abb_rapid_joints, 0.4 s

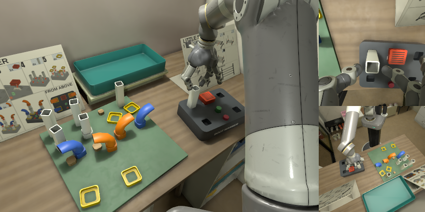R joints -16 39 -9 80 -14 72 38, 688 108 192, 1 -1 -100, 63 -78 1, 41, tips 0 -32 176, 30 106 171, 0 32 178, -30 106 171. Torso joints 842. Camera -29 191 706, 73 6 -69, 16 -98 8
MoveAbsJ [-15.6,38.9,-8.5,80.4,-14.2,71.6,37.6], vmax, fine, tool0;
g_MoveTo 41.0;
Set_thumb [0.0,-32.4,175.7];
Set_index [30.3,106.3,170.9];
Set_middle [0.0,31.9,177.8];
Set_ring [-30.3,105.8,171.2];
Set_torso [842.1];

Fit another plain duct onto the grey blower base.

MoveAbsJ [-20.8,37.8,-8.2,76.5,-15.8,76.5,41.5], vmax, fine, tool0;
g_MoveTo 42.4;
Set_thumb [0.0,-33.7,175.6];
Set_index [30.3,123.9,157.5];
Set_middle [0.0,31.4,177.8];
Set_ring [-30.3,124.2,157.8];
